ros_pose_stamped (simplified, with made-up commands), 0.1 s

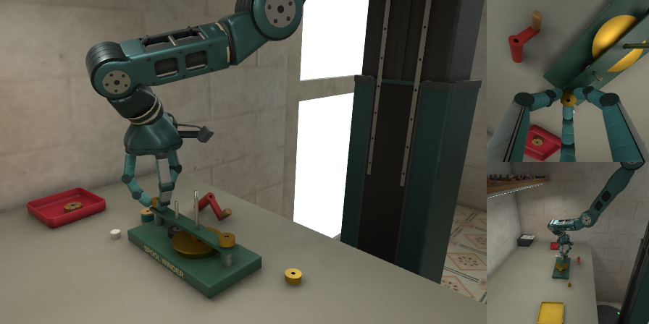R 434 -110 75, -1 0 -100, 89 47 -1, 21, tips 0 -19 152, 17 10 152, -16 9 152. Base. Camera 628 484 340, -51 -80 -31, -84 54 0
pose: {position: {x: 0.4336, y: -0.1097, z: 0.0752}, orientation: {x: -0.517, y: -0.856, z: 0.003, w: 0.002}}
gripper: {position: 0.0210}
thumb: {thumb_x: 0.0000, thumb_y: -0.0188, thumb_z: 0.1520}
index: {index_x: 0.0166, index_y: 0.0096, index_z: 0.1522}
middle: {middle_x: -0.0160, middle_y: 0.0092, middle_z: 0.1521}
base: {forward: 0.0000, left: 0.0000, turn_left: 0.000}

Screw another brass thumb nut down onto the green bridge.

pose: {position: {x: 0.4343, y: -0.1095, z: 0.0767}, orientation: {x: -0.409, y: -0.912, z: -0.001, w: 0.001}}
gripper: {position: 0.0225}
thumb: {thumb_x: 0.0000, thumb_y: -0.0195, thumb_z: 0.1518}
index: {index_x: 0.0176, index_y: 0.0101, index_z: 0.1522}
middle: {middle_x: -0.0168, middle_y: 0.0091, middle_z: 0.1519}
base: {forward: 0.0001, left: 0.0000, turn_left: 0.000}
